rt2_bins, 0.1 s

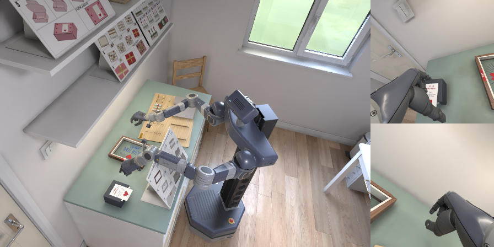R 620 -464 74, 41 -24 -88, 75 -46 47, 8, tips 15 31 124, 15 63 126, 7 43 74, -10 40 66, -21 39 60. L 691 42 202, 1 -14 -99, -100 8 -2, 64, tips 15 7 125, 15 -101 125, 6 -44 74, -9 -40 66, -21 -40 60. Base. Camera 694 877 1422, -24 -67 -70, -96 25 9

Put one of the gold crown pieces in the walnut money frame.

0 116 113 128 130 132 130 234 128 128 128 128 128 128 128 128 128 128 128 128 128 128 128 128 128 128 128 128 128 86 128 128 128 128 128 128 128 128 128 128 128 128 128 128 128 128 128 128
